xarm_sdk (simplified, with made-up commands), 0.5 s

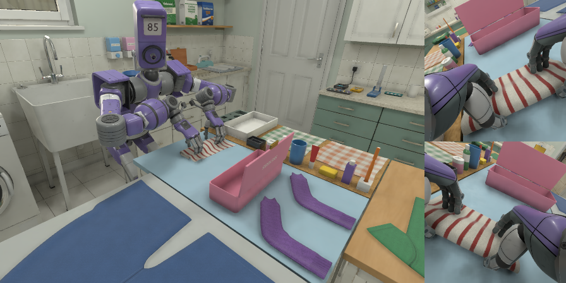R 431 -27 25, 1 20 -98, 100 -6 0, 53, tips 15 13 125, 21 81 125, 4 81 125, -13 82 122. L 440 89 25, -1 -20 -98, -100 7 0, 54, tips 15 -12 124, 21 -81 126, 4 -81 125, -12 -82 122. Base. Camera 1097 -742 542, -55 70 -45, 78 63 3
right.set_servo_cartesian([431.4, -26.5, 24.9, 180.0, -11.5, 86.4])
right.set_gripper_position(472)
right.move_thumb(14.7, 12.8, 124.6)
right.move_index(21.3, 81.4, 125.3)
right.move_middle(4.3, 80.9, 125.2)
right.move_ring(-12.5, 82.3, 122.0)
left.set_servo_cartesian([440.1, 88.7, 25.5, -180.0, -11.4, -94.0])
left.set_gripper_position(475)
left.move_thumb(15.2, -12.4, 124.1)
left.move_index(21.0, -81.2, 125.5)
left.move_middle(3.9, -80.8, 125.3)
left.move_ring(-12.3, -82.3, 121.8)
base.move(0.0, 0.0, 0.0)

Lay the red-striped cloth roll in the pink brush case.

right.set_servo_cartesian([431.5, -26.5, 15.6, 179.9, -11.5, 86.4])
right.set_gripper_position(459)
right.move_thumb(14.7, 15.1, 124.6)
right.move_index(21.3, 78.5, 125.3)
right.move_middle(4.4, 78.3, 125.0)
right.move_ring(-12.5, 79.1, 121.9)
left.set_servo_cartesian([440.2, 88.3, 16.4, -179.9, -11.4, -94.0])
left.set_gripper_position(457)
left.move_thumb(15.2, -15.4, 124.1)
left.move_index(21.0, -78.3, 125.5)
left.move_middle(3.9, -77.9, 125.3)
left.move_ring(-12.3, -79.2, 121.8)
base.move(0.1, 0.0, 0.0)
